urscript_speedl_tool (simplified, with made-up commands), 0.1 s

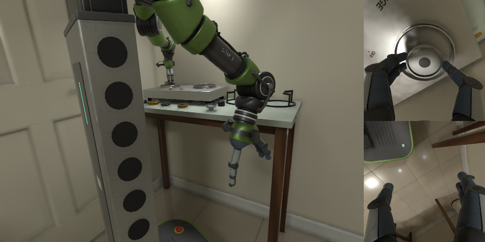R 179 305 530, 21 97 14, 80 -25 54, 126, tips 0 -75 146, 12 74 147, -12 74 147. L -92 119 1416, 0 100 0, -19 0 98, 68, tips 0 44 145, 12 -41 147, -12 -41 147. Base. Camera 1056, -2 28 96, 100 6 0

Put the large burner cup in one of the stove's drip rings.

right: speedl(in_tool([0.000, 0.000, 0.000, 0.00, 0.00, 0.00]), a=5)
right: rq_move(0)
right: set_thumb([0.000, 0.000, 0.000])
right: set_index([0.000, 0.000, 0.000])
right: set_middle([0.000, 0.000, 0.000])
left: speedl(in_tool([0.000, 0.000, 0.000, 0.00, 0.00, 0.00]), a=5)
left: rq_move(147)
left: set_thumb([0.000, 0.036, 0.010])
left: set_index([0.000, -0.034, 0.009])
left: set_middle([0.000, -0.034, 0.009])
set_base([0.000, 0.000, 0.00])
